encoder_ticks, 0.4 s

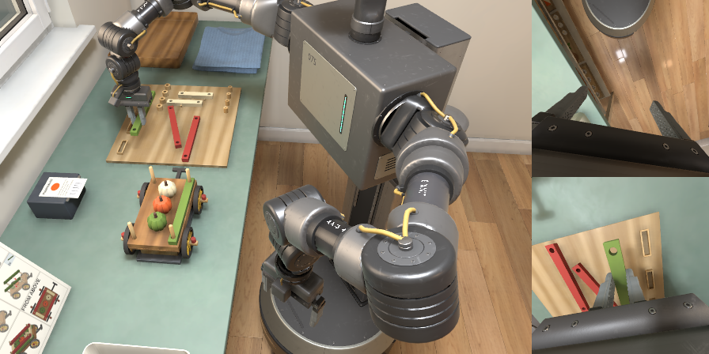R joints 100 60 -120 89 -68 5 -121, 494 -509 875, 0 0 -100, 87 -49 0, 21. L joints 114 45 -126 140 -65 -3 -157, 364 298 939, 0 0 -100, -41 91 0, 110. Torso joints 739. Base. Camera 594 673 1761, -29 -63 -72, -90 43 0
3181,2728,680,3065,1272,2104,670,21,3343,2560,616,3641,1305,2014,262,110,739,0,0,2048

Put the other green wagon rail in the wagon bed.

3179,2606,747,3136,1224,2101,859,0,3336,2560,614,3639,1307,2007,260,110,743,0,0,2048
